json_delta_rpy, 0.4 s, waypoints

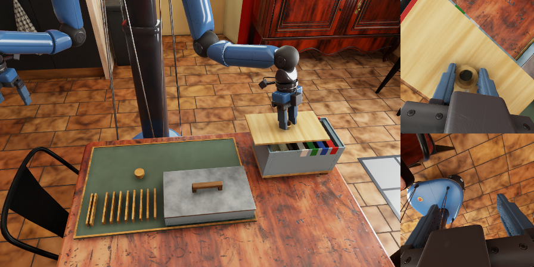R 364 -376 202, 0 0 -100, 0 -100 0, 94. L 387 612 206, 26 22 -94, 66 -75 1, 38. Base. Camera 1110 353 843, -71 -4 -70, -8 100 2

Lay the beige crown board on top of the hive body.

{"right": {"position": {"x": -0.1, "y": -0.2, "z": 0.0}}, "left": {"position": {"x": -3.4, "y": 54.8, "z": -7.4}, "rotation": {"roll": 0.4, "pitch": 0.1, "yaw": 0.1}, "grip": 0.00}, "base": {"forward": 0.0, "left": 0.1, "turn_left": 0.0}}
